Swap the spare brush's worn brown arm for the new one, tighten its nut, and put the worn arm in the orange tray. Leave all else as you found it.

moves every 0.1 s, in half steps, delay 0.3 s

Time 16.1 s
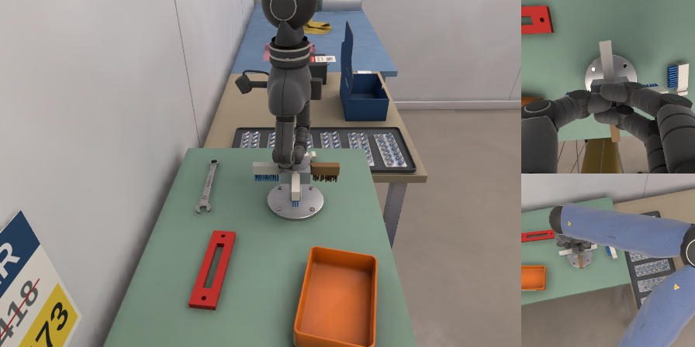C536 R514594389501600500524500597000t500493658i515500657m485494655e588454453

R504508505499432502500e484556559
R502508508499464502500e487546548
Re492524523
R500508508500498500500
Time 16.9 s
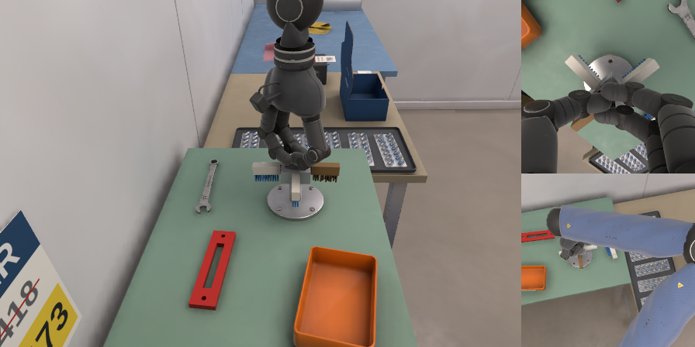C536 R515594388500600501435500576000t500492658i515501657m485494655e586457457

R500486508t500490501i500515503m500522505e508514519
R500480508t500486502i500518503m500522504e505520526
Rt500486502i500515502e502522527
R502478506e500518523
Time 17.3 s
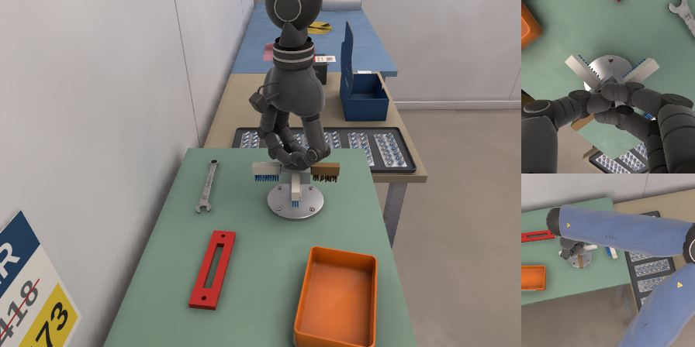C536 R515594388501600501435500576000t500492658i515502657m485494655e586457457

Rt500492501m500515503e496516516
Rt500498499
hold
R501498496500498500500
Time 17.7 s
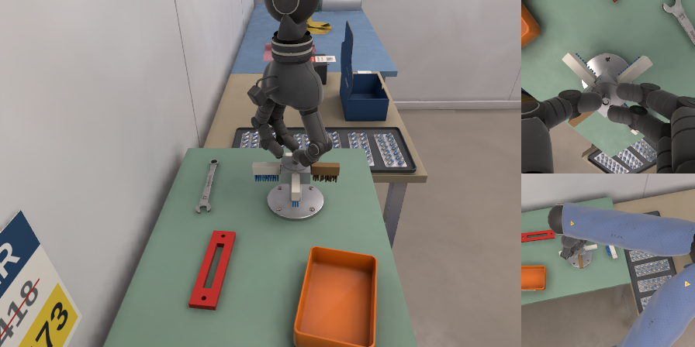C536 R514592390500600500435500576014t500480659i515519660m485513659e587461461

hold
hold
hold
hold
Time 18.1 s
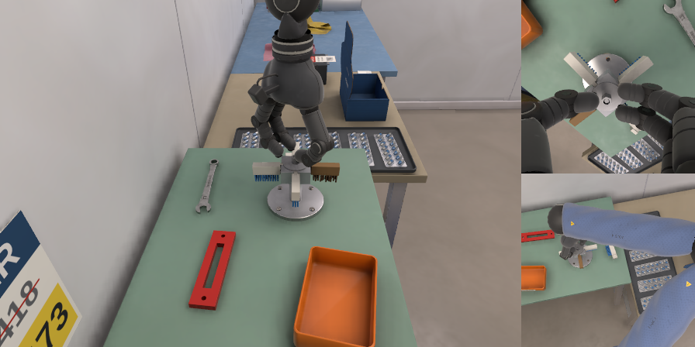C536 R514592389500600500435500576020t500478658i515520660m485520660e586461461

hold
R505496496
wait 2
R502496499
hold
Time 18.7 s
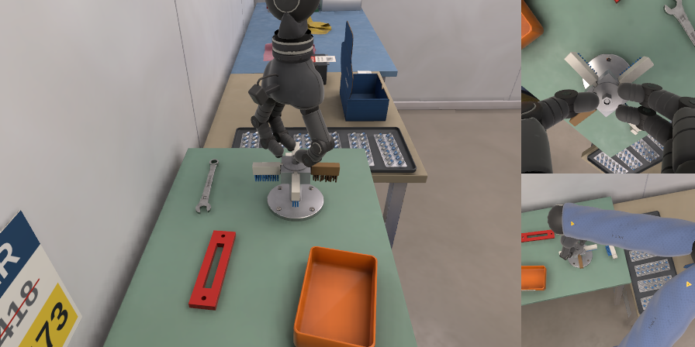C536 R515592389500600500434500575020t500478658i515520660m485520660e586461461

R504496499500504500500
R504498499500516500500
R504500501500532500500
R502502501500556500500
R502500501500578500500
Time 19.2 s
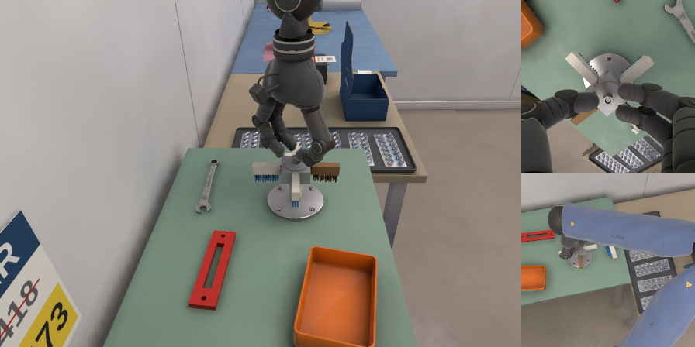C536 R515591389500600500436500577020t500478658i515520660m485520660e587461462

R501500504500592500500
R502500506500598500500
R502500506500600500500
R504498505500602500500
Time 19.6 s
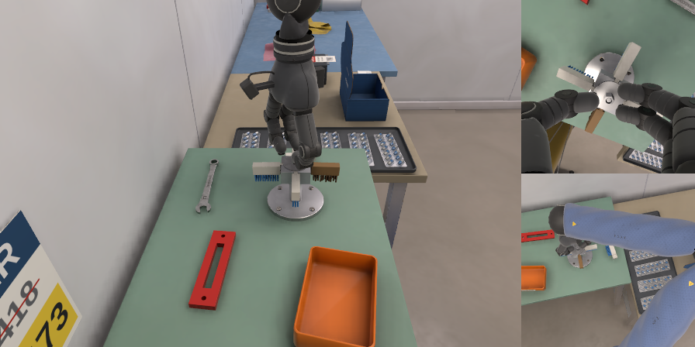C536 R515592389500600500476500597020t500478658i515520660m485520660e586463463

R506498505500600500500
R505500503500600500500e493526519
R505500503499598498500
R507500502499598498500
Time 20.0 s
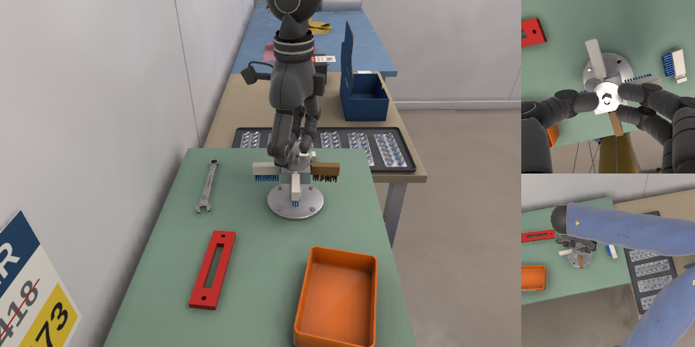C536 R515592391500600500548500588020t500478658i515520660m485520660e586467467

R507498502502598499500
R509500502502598499500
R510500499500598500500
R510500499500596500500e495526518
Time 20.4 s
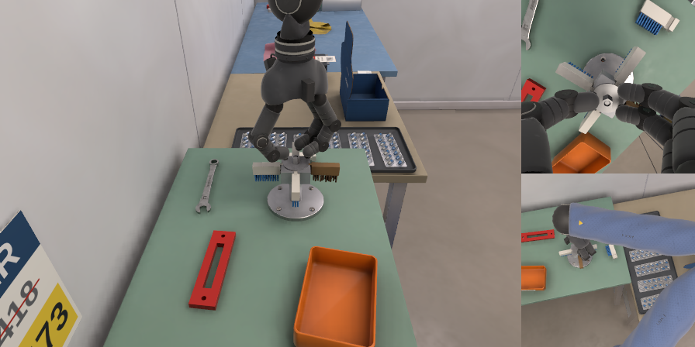C536 R516593392500600500594500535020t500478658i515520660m485521660e585471470

R508498498500598500500
R507498496499598498500
R508500493499598498500
R508500493500598500500
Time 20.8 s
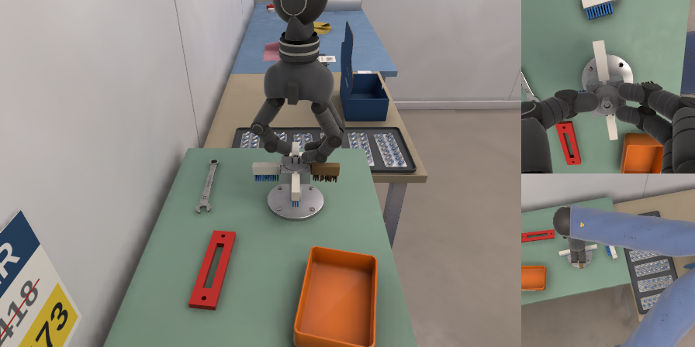C536 R517593392500600500596500473020t500478658i515520660m485521660e585474472

R507500494500598500500
R507498494500598500500
R504500493500598500500e490520507
R503500491500598500500
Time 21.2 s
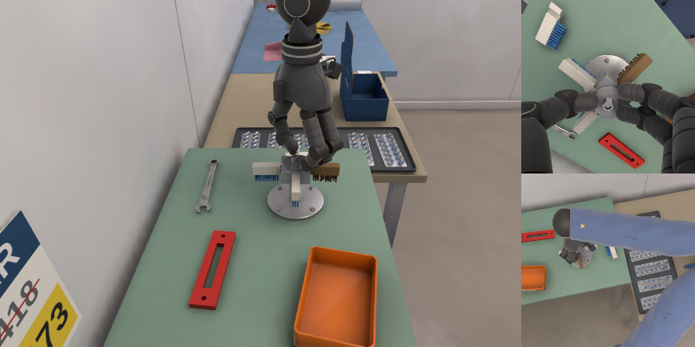C536 R518594391500600500548500412020t500478658i515520660m485521660e584477474

R502500491499598498500
R502498491499596498500
R500498492500598500500
R500498492500598500500
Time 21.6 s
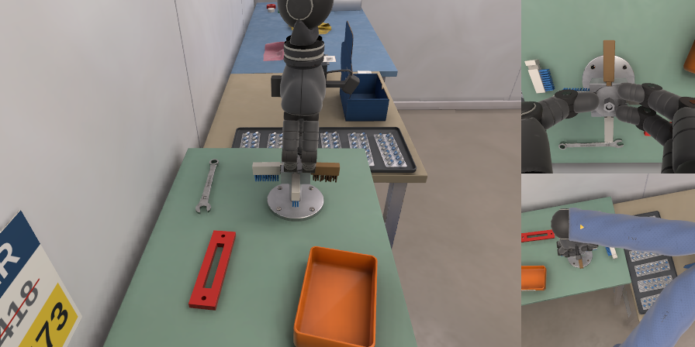C536 R518595390500600500478500402020t500478658i515520660m485521660e582479474

R498500492500598500500e490518507
R496500495500598500500
R496500495500588500500e500490494
R496498495500574500500e505478488
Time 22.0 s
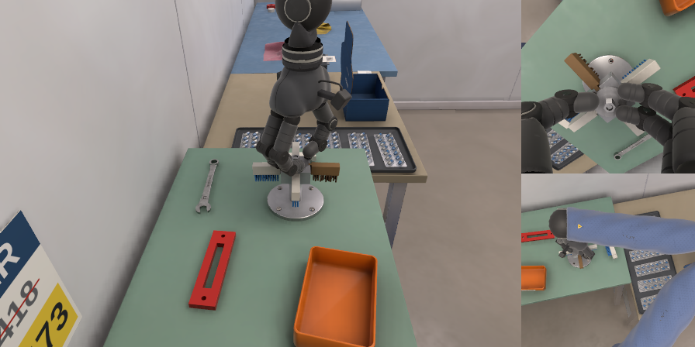C536 R518595389500600500420500440020t500478658i515520660m485521660e581479474

R501496496500546500500
R502496499500518500500
hold
R502498499
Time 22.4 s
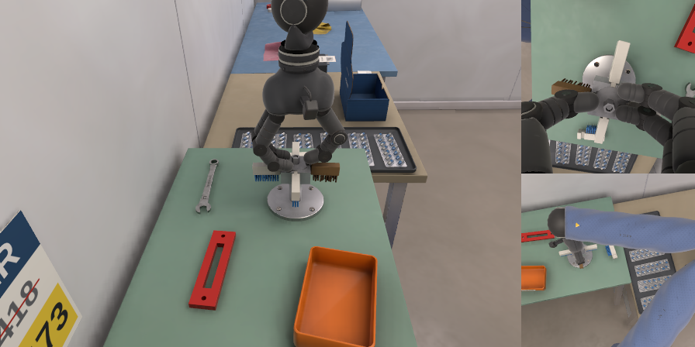C536 R517595388500600500400500495020t500478658i515520660m485521660e580478472

R503498497501500502500t500504500i500497500m500497500
R503498497501506502500t500507500i500495500m500495500
R501498498500514500500i500495500m500495500
R500498500500518500500i500495500m500495500
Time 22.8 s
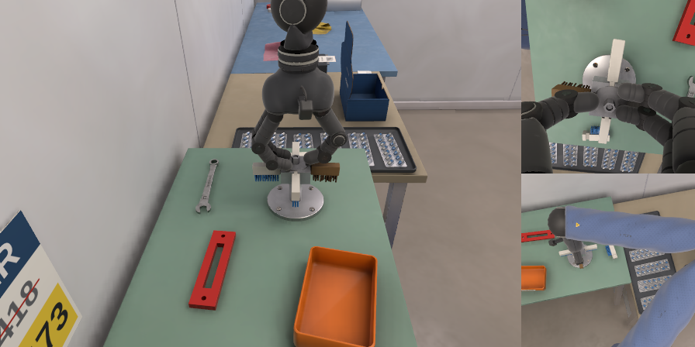C536 R517595388500600500400500499020t500478658i515520660m485520660e580478472

R500498500500520500500t500503501i500495500m500500499
Ri500495500
R503498497t500503500i500495500
Rt500499500i500495500m500501500
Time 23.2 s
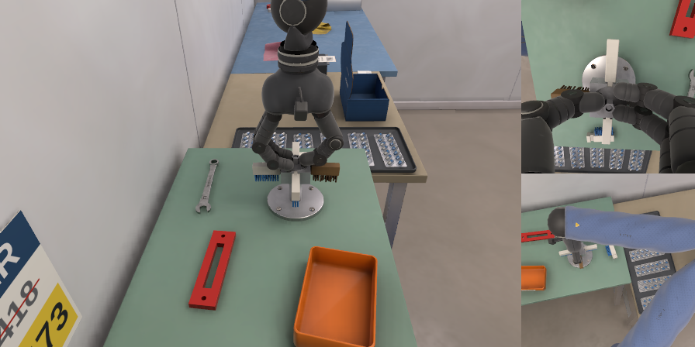C536 R516596388500600500400500509008t500484658i515515660m485516661e580478472

R501498498500502500500t500506496i500495497m500494498
R502498499t500515489i500489492m500486493
Rt500522483i500484488m500480489
R502496499501496502500t500522483i500486490m500480488
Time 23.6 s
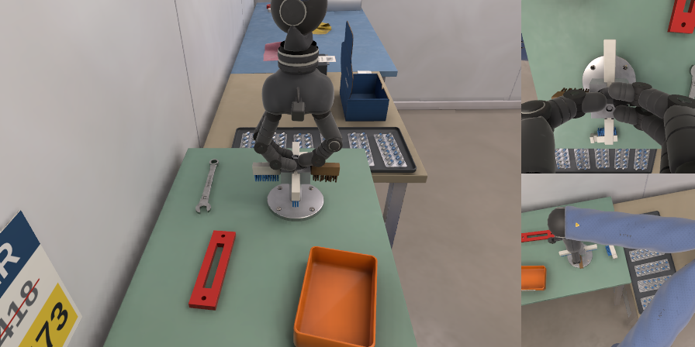C536 R516596388500600500401500513005t500486659i515509660m485517660e579478472

R502496499500492500500t500523482i500489494m500477487
R502496499500490500500t500524482
R502498499500488500500m500476487
R502498499500486500500t500524482i500489493m500475486
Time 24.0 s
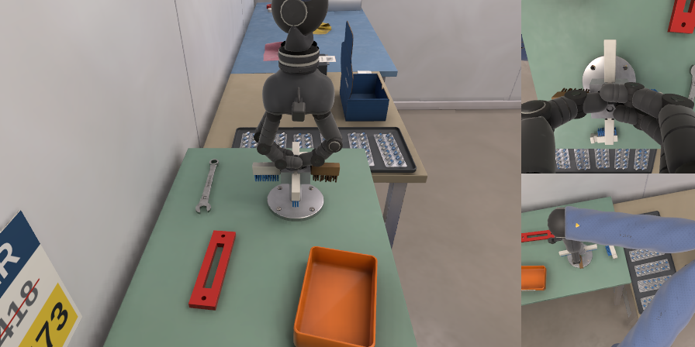C536 R516596388500600500401500512000t500488658i515500654m485517660e580478472

R502498499500486500500t500524482
R502498499500482500500
R502498499500480500500
R502498499500474500500
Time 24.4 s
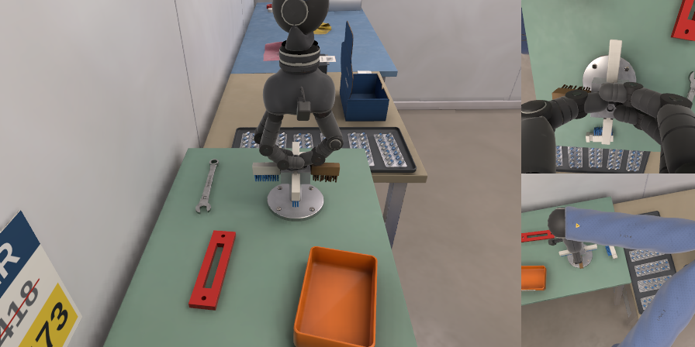C536 R517595388500600500400500503000t500489659i515499655m485517660e580478472

R502498499500468500500
R502498501500458500500t500524481i500489492m500473485
R504498501500448500500
R505498503500432500500
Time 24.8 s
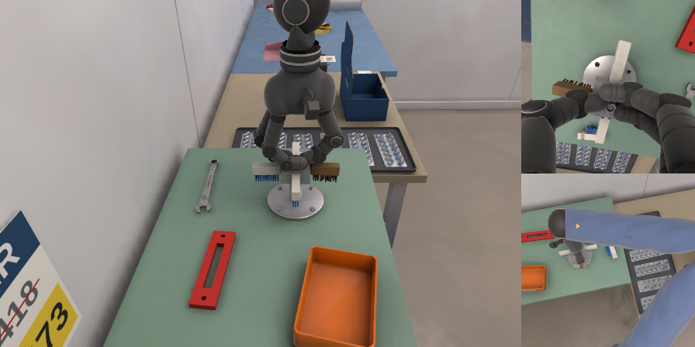C536 R517595388500600500400500491000t500489659i515499656m485518661e580477472

R505498503500416500500
R505498503501408502500e512486497
R506498505501404502500
R504498505500402500500
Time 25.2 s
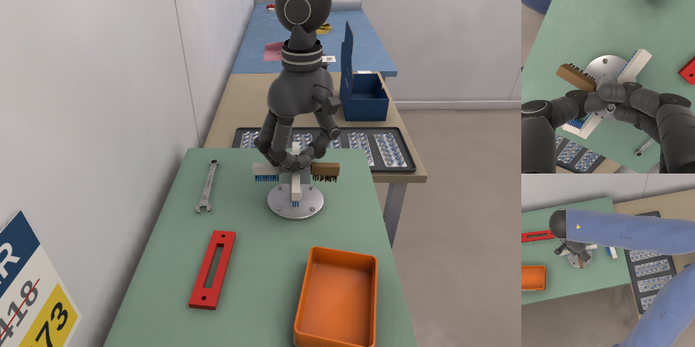C536 R518595389500600500411500455000t500489659i515499656m485518661e581476471

R504498505500402500500
R504498505502402499500
R501498504502402501500
R501498504502402501500
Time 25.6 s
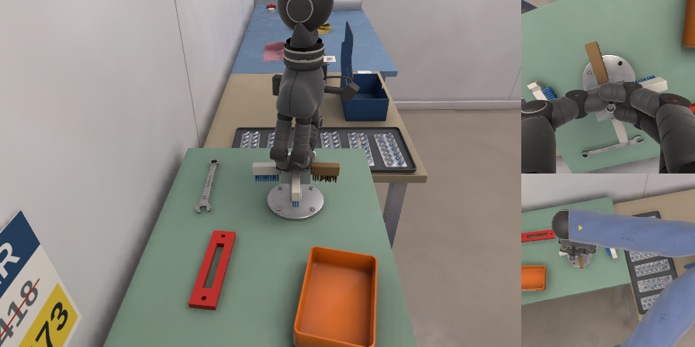C536 R518595390500600500459500409000t500489659i515499656m485517661e584473471

R501498504500400500500
R501498504500400500500
R501498502501402502500
R501498502502404501500
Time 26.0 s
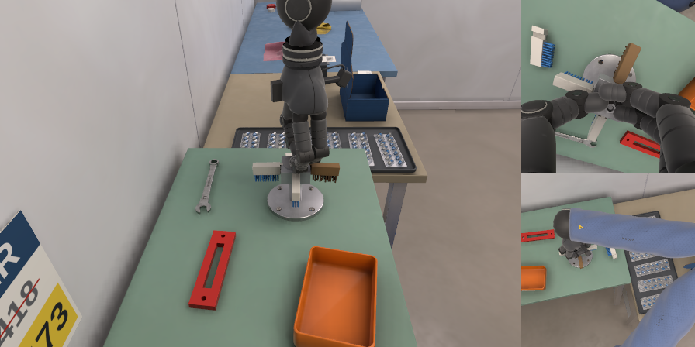C536 R518595392499600500535500406000t500489659i515498656m485517661e586470470

R500498500502402501500
R499498498502402501500
R499498498501402502500
R499498498500402500500
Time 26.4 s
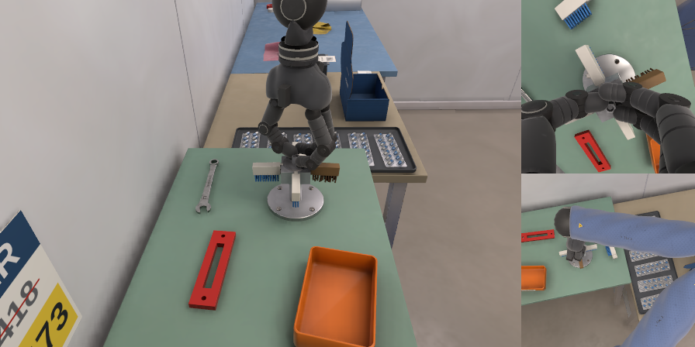C536 R517595392500600500583500444000t500489659i515498656m485517661e587467468

R499498498500400500500e495494491
R501498496501398502500
R501498496501396502500
R503498495501398502500
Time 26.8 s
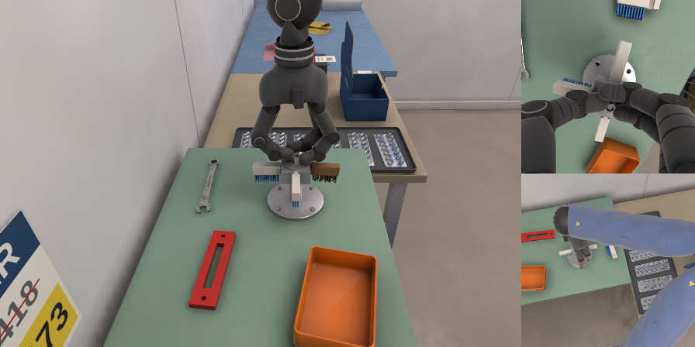C536 R515595392500600500598500520000t500489659i515498656m485517661e587464464

R505498494501398502500
R505498494501398502500
R507498494501398502500
R507498494501398502500
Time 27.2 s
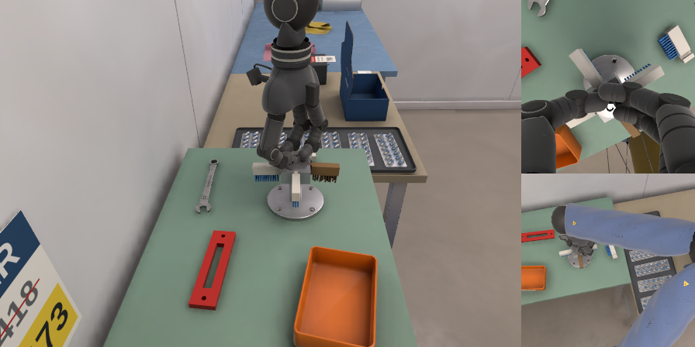C536 R514595391500600500566500575000t500489659i515498656m485517661e587460460

R508498493500398500500t500525481i500489491m500473483
R509498495500400500500e500496494
R509498495500412500500e491528528
R510498497500426500500e487544541
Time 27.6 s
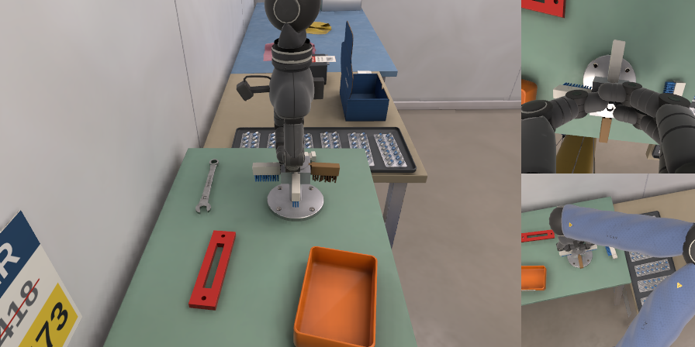C536 R514595389500600500499500600000t500489659i515498656m485517661e587456456

R506498500500458500500e490532530
R504500501500484500500
hold
hold
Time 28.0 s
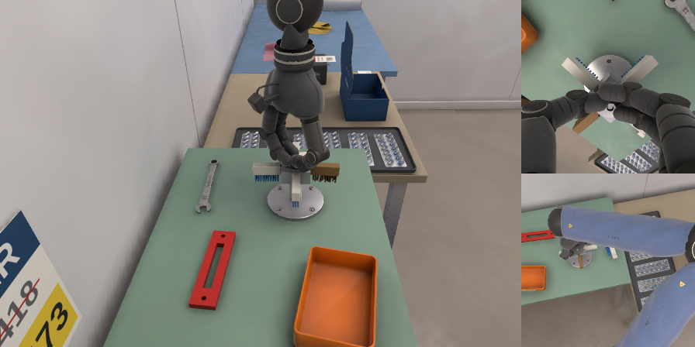C536 R515595388500600500437500578000t500489659i515498656m485517661e586458458

R502498501t500520487i500491494m500478488
R502498501500502500500t500507496i500497498m500492497
R502498501500506500500t500499500i500501500m500501500
R502498501500510500500t500498500i500502500m500502500
R502498501500524500500t500496500i500504500m500504500
R501498502498542501500t500496500i500504500m500505500
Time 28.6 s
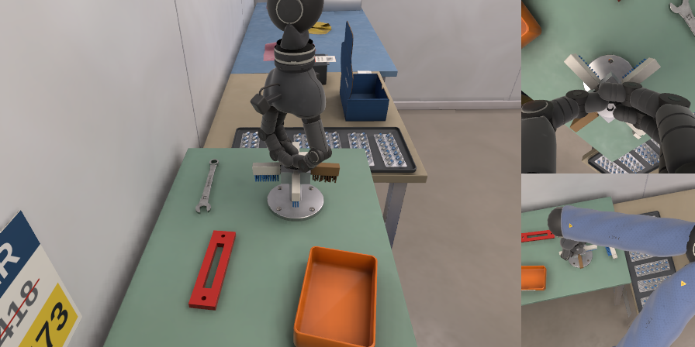C536 R515595388500600500435500576000t500489660i515498657m485517662e586459459

R499498504498566501500t500489499i500518502m500509499
R499498504500586500500t500491499i500517503m500509499
R501498504500596500500t500495499i500515503
R502498506500598500500m500500499
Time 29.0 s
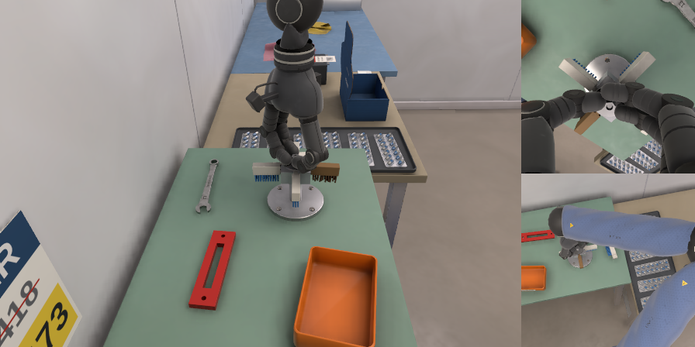C536 R515595389500600500449500586003t500485660i515502657m485520661e586460460

R502496508500600500500m500496500
R504496507499600498500m500495500
R506496505499600498500i500501500m500495500
R506498505500600500500m500496500
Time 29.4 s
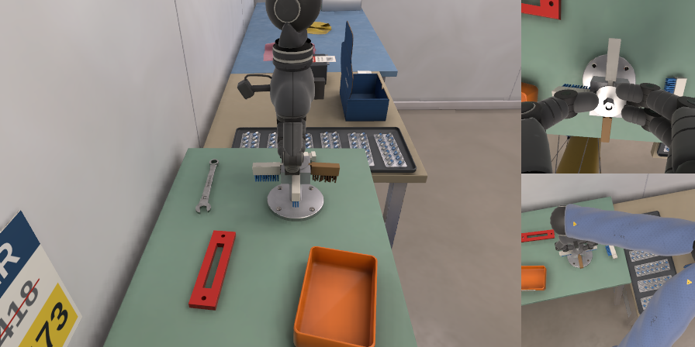C536 R514595390500600500504500600023t500477659i515518660m485528660e585464463

R507498504500602500500
R509498502500602500500
R509496502499602498500
R508496500499600498500
